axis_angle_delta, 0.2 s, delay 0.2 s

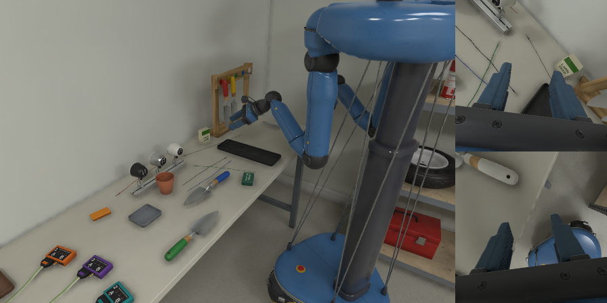R 434 -207 143, 34 1 -94, -47 -86 -18, 52. L 449 350 218, 56 59 -58, 82 -50 28, 52. Base. Camera -664 994 779, 76 -42 -49, -49 -87 -1

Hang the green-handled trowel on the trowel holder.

right position: 0.0 0.0 0.0
left position: -7.2 8.8 -2.5; rotation: -0.65 0.42 0.63 13.4
base: 0.0 0.0 0.0
